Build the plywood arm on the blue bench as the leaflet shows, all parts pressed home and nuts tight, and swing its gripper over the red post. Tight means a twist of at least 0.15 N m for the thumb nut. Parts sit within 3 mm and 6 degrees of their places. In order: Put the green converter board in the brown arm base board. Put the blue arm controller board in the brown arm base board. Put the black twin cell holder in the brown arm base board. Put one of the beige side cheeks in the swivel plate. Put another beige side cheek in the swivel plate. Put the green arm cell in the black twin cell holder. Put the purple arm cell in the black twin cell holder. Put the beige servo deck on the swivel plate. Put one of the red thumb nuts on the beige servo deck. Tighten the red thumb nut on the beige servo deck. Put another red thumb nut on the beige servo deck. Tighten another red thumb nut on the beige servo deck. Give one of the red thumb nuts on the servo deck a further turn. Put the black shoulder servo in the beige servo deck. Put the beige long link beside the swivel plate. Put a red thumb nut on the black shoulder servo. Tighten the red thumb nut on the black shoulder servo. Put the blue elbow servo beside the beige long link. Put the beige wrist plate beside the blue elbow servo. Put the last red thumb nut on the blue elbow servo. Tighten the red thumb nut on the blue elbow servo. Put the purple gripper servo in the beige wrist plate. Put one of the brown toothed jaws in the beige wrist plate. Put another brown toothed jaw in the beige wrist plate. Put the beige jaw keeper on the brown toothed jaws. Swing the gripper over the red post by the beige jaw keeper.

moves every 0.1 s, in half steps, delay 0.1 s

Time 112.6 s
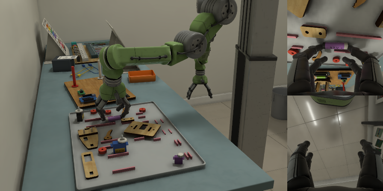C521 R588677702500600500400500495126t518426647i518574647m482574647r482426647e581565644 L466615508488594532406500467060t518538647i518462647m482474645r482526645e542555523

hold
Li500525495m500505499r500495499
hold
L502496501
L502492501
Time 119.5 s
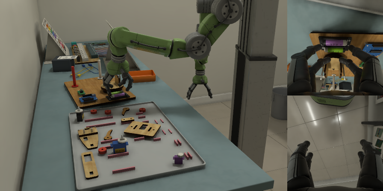C521 R588677702500600500400500495126t518426647i518574647m482574647r482426647e581565644 L468606560487594531407500462073t518544647i518455647m482477644r482523644e552559539

L503448499t500499500i500500499m500484502r500516502
L500452500t500497500i500503500
L500460500i500504500m500497500r500503500
L502478501m500498500r500502500
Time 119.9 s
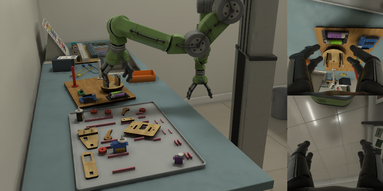C521 R588677702500600500400500495126t518426647i518574647m482574647r482426647e581565644 L468596560487594531407500462076t518545647i518454646m482457647r482543647e550557539

L503492499
hold
hold
hold
L508498468497492497500t500505500i500494500m500494500r500506500
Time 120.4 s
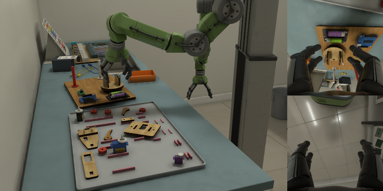C521 R588677702500600500400500495126t518426647i518574647m482574647r482426647e581565644 L468594560488594531407500462073t518545647i518456647m482456647r482544647e550556539

L512498433494482493500t500510500i500489500m500489500r500511500
L515498406491476490500i500490500
L518498390490472487500
L522498383490470489500
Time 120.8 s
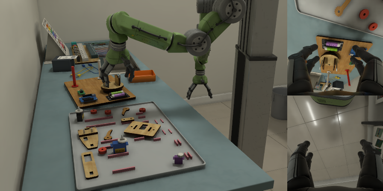C521 R588677702500600500400500495126t518426647i518574647m482574647r482426647e581565644 L470594545489596526413503450092t518554647i518446647m482446647r482554647e551556537

L528498383490470489500
L533500386488470488500
L537498387487472490500
L541498389489472491500
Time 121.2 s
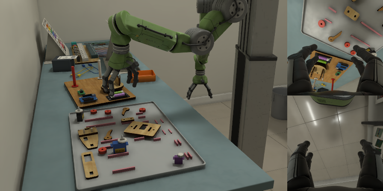C521 R588677702500600500400500495126t518426647i518574647m482574647r482426647e581565644 L476594520492598517427506432093t518555647i518445647m482445647r482555647e551554532

L545498389489470491500
L549498390486470492500
L551500396486470492500
L555500411485466494500
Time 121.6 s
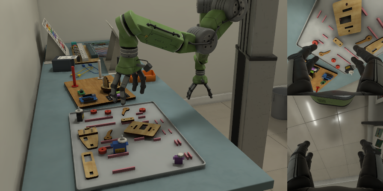C521 R588677702500600500400500495126t518426647i518574647m482574647r482426647e581565644 L485594497495600508443504418093t518555647i518445647m482445647r482555647e553552528

L557506425484466493500
L554530438487476494500e523508502
L547556449
L529564469
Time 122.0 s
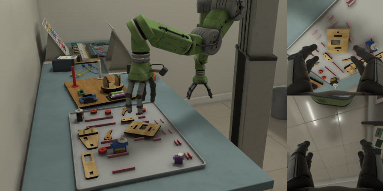C521 R588677702500600500400500495126t518426647i518574647m482574647r482426647e581565644 L497598482498600499461498408093t518555647i518445647m482445647r482555647e557553527

L510554487
L501532498
hold
hold
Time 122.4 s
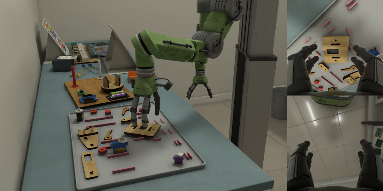C521 R588677702500600500400500495126t518426647i518574647m482574647r482426647e581564644 L499607479498600499461498408093t518555647i518445647m482445647r482555647e559556527

hold
hold
hold
L499510497500498500500
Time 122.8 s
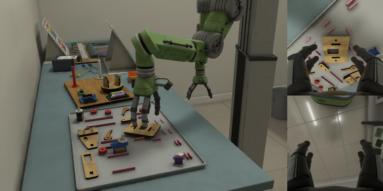C521 R588677702500600500400500495126t518426647i518574647m482574647r482426647e581564644 L499607479498600498461498408093t518555647i518445647m482445647r482555647e559556528

L499522497498498499500
L499528497498498499500
L501528498
L503526499
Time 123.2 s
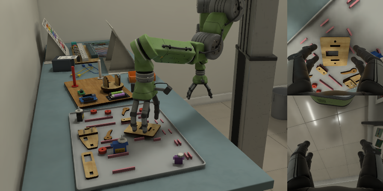C521 R588677702500600500400500495126t518426647i518574647m482574647r482426647e581564644 L498612478499600498462497408093t518555647i518445647m482445647r482555647e559557528

L503520499
L500516500
L500512500
L502508501
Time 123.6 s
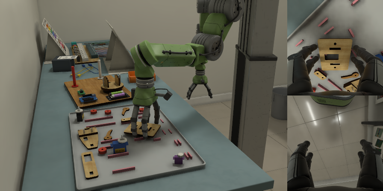C521 R588677702500600500400500495126t518426647i518574647m482574647r482426647e581564644 L498616478499600498462497408093t518555647i518445647m482445647r482555647e559559528

hold
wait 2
Lt500494500i500505500m500505500r500494500
Li500511500m500511500r500489500
hold
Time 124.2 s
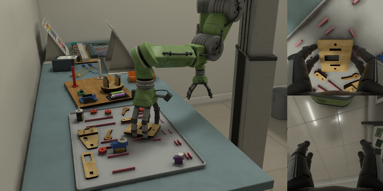C521 R588677702500600500400500495126t518426647i518574647m482574647r482426647e581564644 L499617478499600498462497408092t518554647i518446647m482446647r482554647e559559528

Lt500502500i500501500m500501500r500499500
Lt500496500i500508500m500508500r500491500
Lt500489500i500517500m500517500r500481500
Lt500484499i500525498m500525498r500474498
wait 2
Lr500475498
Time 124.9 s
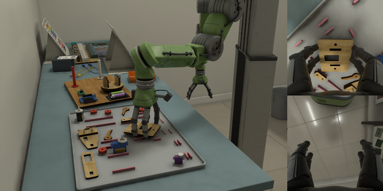C521 R588677702500600500400500495126t518426647i518574647m482574647r482426647e581564644 L499617478499600498462497408082t518550647i518451647m482451647r482550647e559559528

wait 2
L500496500
L500490500
L502486501
L502480501
L502460501
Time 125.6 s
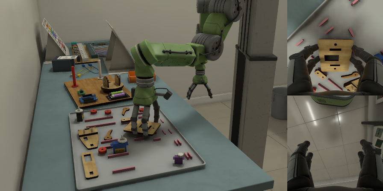C521 R588677702500600500400500495126t518426647i518574647m482574647r482426647e581564644 L499615478499600498462497408082t518550647i518451647m482451647r482550647e559559528

L501440498
L503432499
L502432501
L500442500
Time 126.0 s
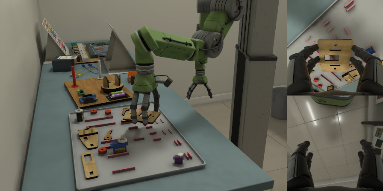C521 R588677702500600500400500495126t518426647i518574647m482574647r482426647e581564644 L499603478498600497462497408082t518550647i518451647m482451647r482550647e559556527

L500454500
L500474500
hold
hold
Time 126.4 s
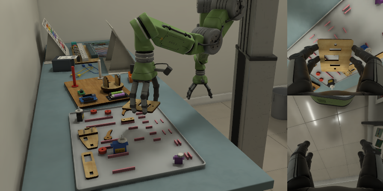C521 R588677702500600500400500495126t518426647i518574647m482574647r482426647e581564644 L498595479498600498462497408082t518550647i518451647m482451647r482550647e557552526

hold
hold
L490478513
L476460524500504500500
L464468532500520500500
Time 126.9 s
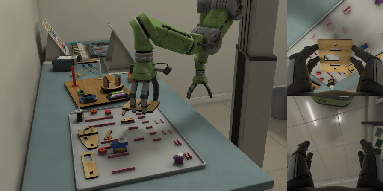C521 R588677702500600500400500495126t518426647i518574647m482574647r482426647e581565644 L498593479499600498462497408082t518550647i518451647m482451647r482550647e557552526

L457486538501540498500
L448496553501556498500
L440498572503566499500
L444498591502568501500
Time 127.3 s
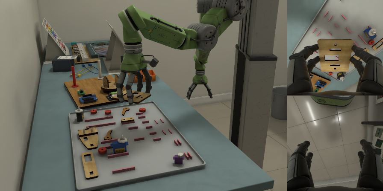C521 R588677702500600500400500495126t518426647i518574647m482574647r482426647e581564644 L488589488499600498440498420082t518550647i518451647m482451647r482550647e552548527

L454500604502568501500
L464500611502568501500
L471498614502568501500
L476498612502568501500
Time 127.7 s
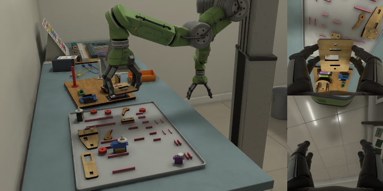C521 R588677702500600500400500495126t518426647i518574647m482574647r482426647e581564644 L477589509499600499409499460082t518550647i518451647m482451647r482550647e549547531

L480498609502566501500
L483500608503566499500
L483500606503568499500
L480498603504568502500
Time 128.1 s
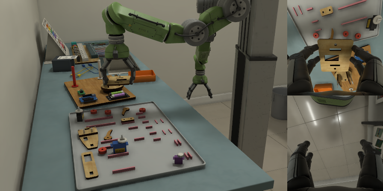C521 R588677702500600500400500495126t518426647i518574647m482574647r482426647e581564644 L473589533500600499400500508082t518550647i518451647m482451647r482550647e547545537

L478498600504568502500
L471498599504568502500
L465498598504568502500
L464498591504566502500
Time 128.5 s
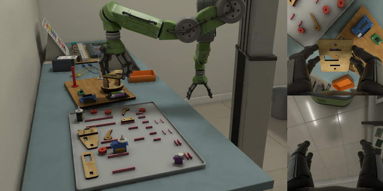C521 R588677702500600500400500495126t518426647i518574647m482574647r482426647e581564644 L467589555500600500417500556082t518550647i518451647m482451647r482550647e542543543

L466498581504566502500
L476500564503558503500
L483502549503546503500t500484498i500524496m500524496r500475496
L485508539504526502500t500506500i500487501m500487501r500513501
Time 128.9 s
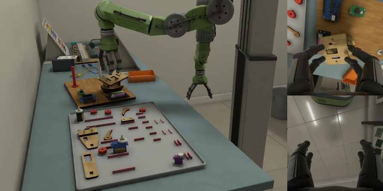C521 R588677702500600500400500495126t518426647i518574647m482574647r482426647e581564644 L460590572500600502451499587053t518538646i518469645m482469645r482531645e533539550

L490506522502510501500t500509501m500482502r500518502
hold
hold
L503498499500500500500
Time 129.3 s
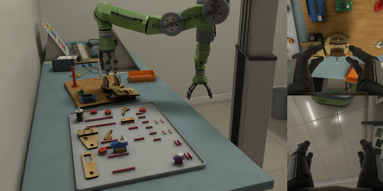C521 R588677702500600500400500495126t518426647i518574647m482574647r482426647e581564644 L458591578500600502463498593068t518543647i518459646m482459647r482541647e530538553

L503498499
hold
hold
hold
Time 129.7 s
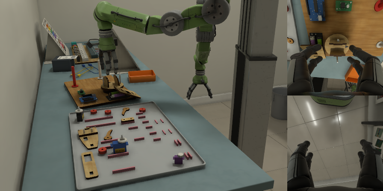C521 R588677702500600500400500495126t518426647i518574647m482574647r482426647e581564644 L458591578501600502463499593071t518544647i518457646m482456647r482543646e530538553

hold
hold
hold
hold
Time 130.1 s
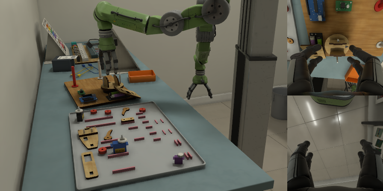C521 R588677702500600500400500495126t518426647i518574647m482574647r482426647e581564644 L458591578501600502463498593071t518544647i518457646m482456647r482544646e530538553

hold
B495505500
B486516501
B475528501
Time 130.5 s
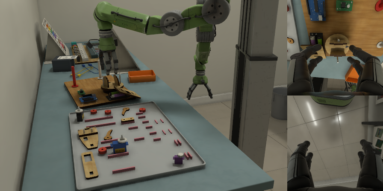C521 R589678701500600499400500495126t518426647i518574647m482574647r482426647e582564643 L459591577501600501463499593071t518544647i518457646m482456647r482544646e531538552

B469535501
B468535501
B474529502
B485518501
